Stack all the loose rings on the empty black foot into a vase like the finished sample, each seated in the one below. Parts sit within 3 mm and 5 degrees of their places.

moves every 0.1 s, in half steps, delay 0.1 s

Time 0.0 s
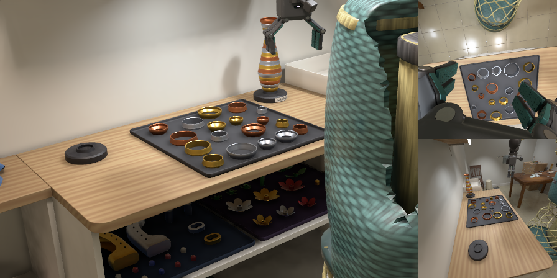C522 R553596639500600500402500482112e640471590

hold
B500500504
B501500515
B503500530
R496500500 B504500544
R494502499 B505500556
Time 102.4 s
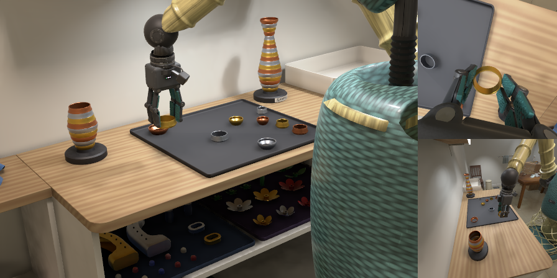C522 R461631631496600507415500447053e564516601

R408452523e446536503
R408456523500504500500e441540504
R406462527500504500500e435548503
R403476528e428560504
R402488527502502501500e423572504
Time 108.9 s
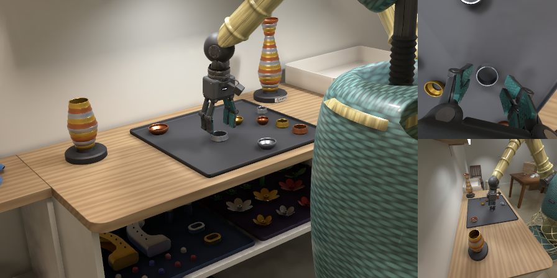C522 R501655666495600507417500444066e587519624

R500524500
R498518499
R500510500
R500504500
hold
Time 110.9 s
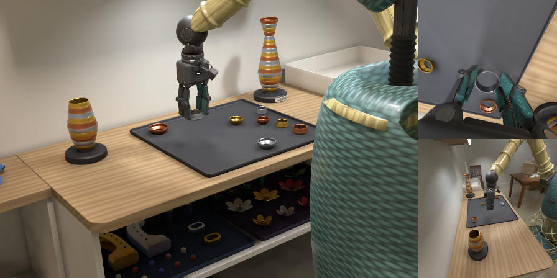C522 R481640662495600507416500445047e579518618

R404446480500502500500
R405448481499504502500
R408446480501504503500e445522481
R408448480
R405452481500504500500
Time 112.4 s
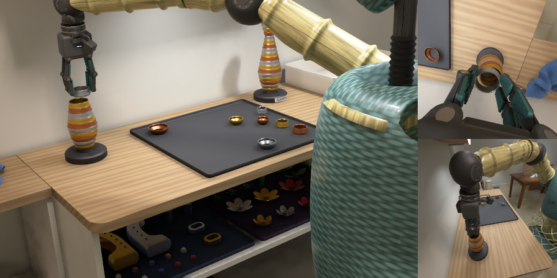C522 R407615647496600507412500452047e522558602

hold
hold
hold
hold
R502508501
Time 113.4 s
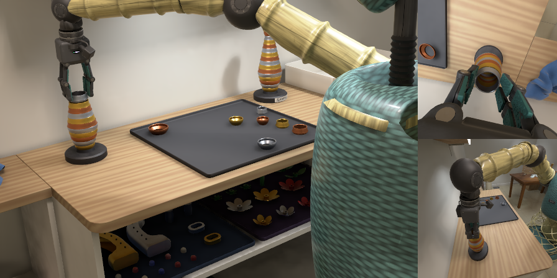C522 R405619647495600508415500447047e522559602

R501504498500478500500e507498514
R501504498500480500500
R501504498
R498502499500496500500
R500502500
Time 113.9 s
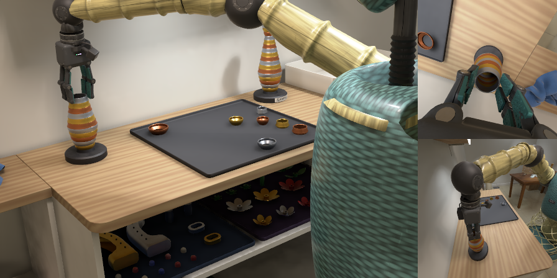C522 R405620647494600507423500437047e523558604

hold
hold
R500502500500500500516
hold
hold
hold
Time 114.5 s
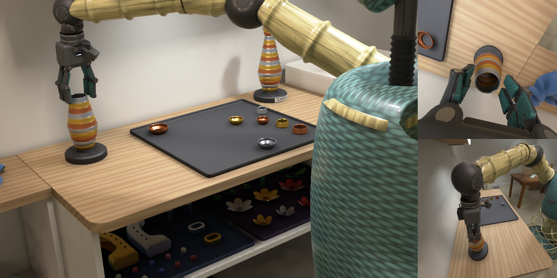C522 R405621647494600507423500436063e523559604

R502498496
R510490489
R520480481
R540472476
R560472479
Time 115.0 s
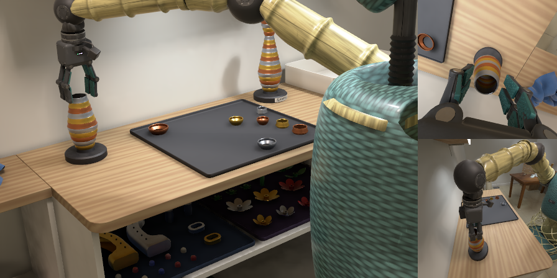C522 R407619645494600507423500436063e525554604

R585482497501500503500
R601492516501502503497
R611498523e595420519
R611502523500502500500e593432519
R609510522502502501500e588440514
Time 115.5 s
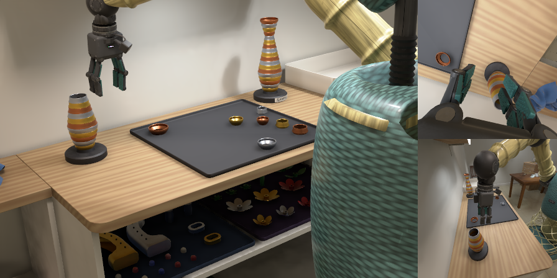C522 R430615645492599509422499437060e547531605

R609516522e583448512
R606522523503502499500e578456512
R607526525503502499497
R608528524502502501500
R609528522502502501500
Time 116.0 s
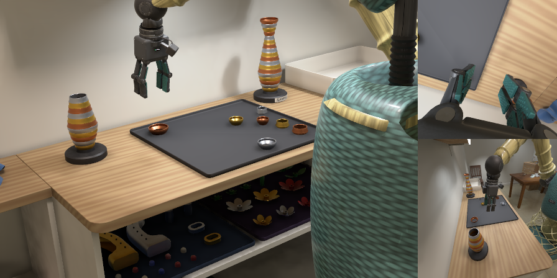C522 R459620651491599511421500438059e570517608

R605530520502504501500
R603532521502504501500
R603532521503502499500e567480507
R606532523503502499500
R606532523502502501500
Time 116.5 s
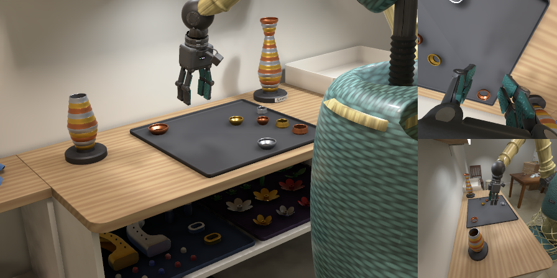C522 R488629657490599513420500440057e589509609

R603532521502502501500
R603532519
R605534520501504498500e561492506
R604532522e563494507
R604532522502502501500e561494506
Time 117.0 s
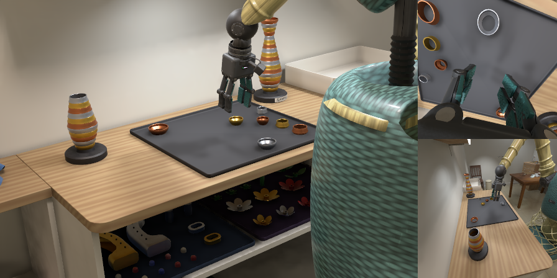C522 R519639663489598515418500442057e610506611

R604530522502502501500e562496504
R605528520501502498500e560498504
R605526520e562500504
R604526522501502498500e562502504
R593524519
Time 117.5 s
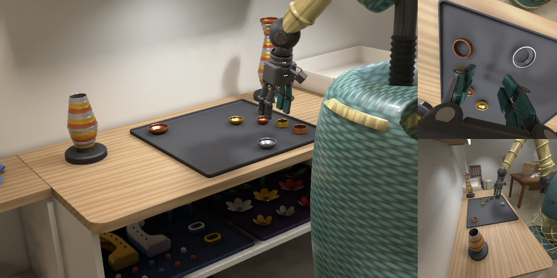C522 R545646668488598516418499443057e625505613

R577524516
R546522510499502497500
R520522505
R506514501
hold
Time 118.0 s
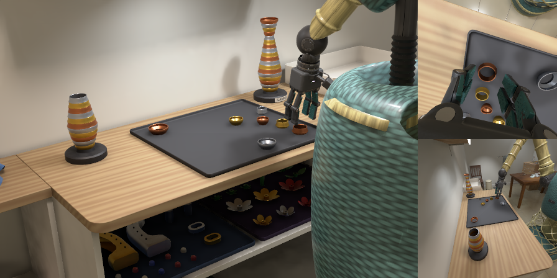C522 R562653671489598515417500444057e633507615

hold
hold
R496500500
hold
R498506499
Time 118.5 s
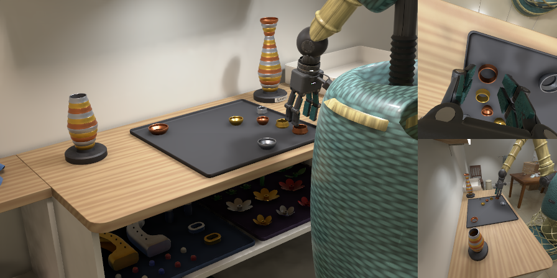C522 R562653671490598516417500444057e632507614

R499518502
R497526501
R497528501
R500522500
R501514498
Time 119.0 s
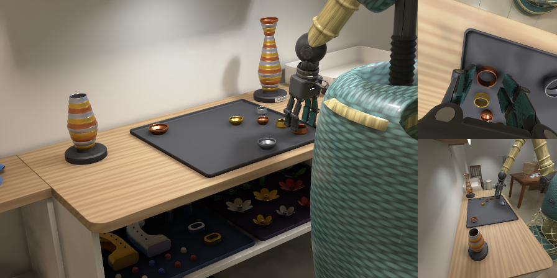C522 R562658672490598516417500444057e628508617

hold
R500502500
hold
R500500500500500500482
hold
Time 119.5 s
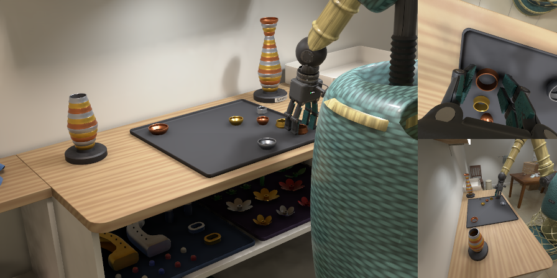C522 R562660672490598516417500444057e627508618

hold
hold
R498492499
R498476499502500501497
R497458497
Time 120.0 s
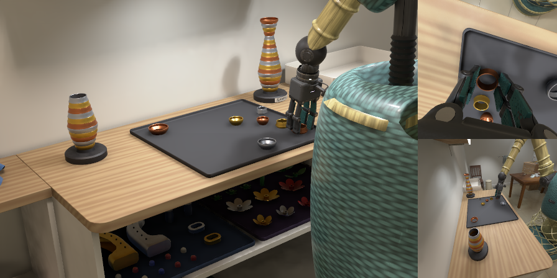C522 R562658672489598516417500444041e628507616

R490444493500500500500e543490478
R469446486e523490480
R441462475e478488481
R416472463e447488482
R405474458500502500500e436490481
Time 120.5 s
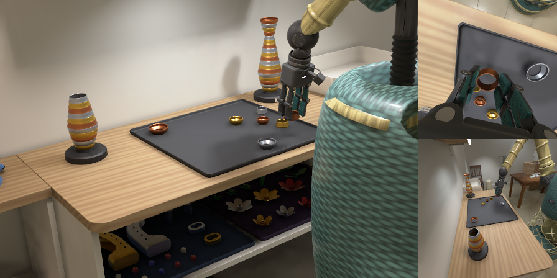C522 R550646667490598516417500444041e627504610

R404472460
R402472464499502502500
R400470465
R397468466
R399466466500502500500e442502487
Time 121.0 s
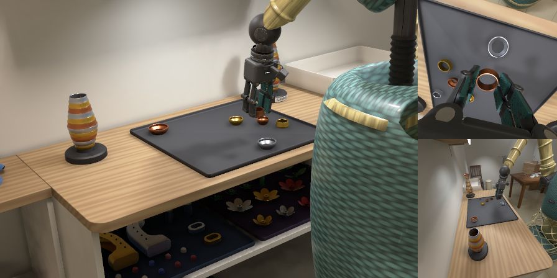C522 R526639658490598516416501446041e613502605

R400466469e443506489
R398466473499502502500
R397466475499502502500
R398466477
R399466480499502502500
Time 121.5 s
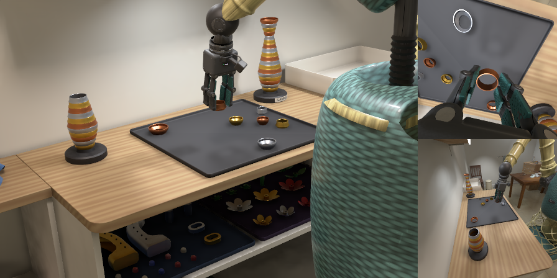C522 R499630650491598516415501447041e596503601

R398466482
R397466483499502502500e437518493
R397466485e436522495
R396468487502502501500e434526494
R397470490
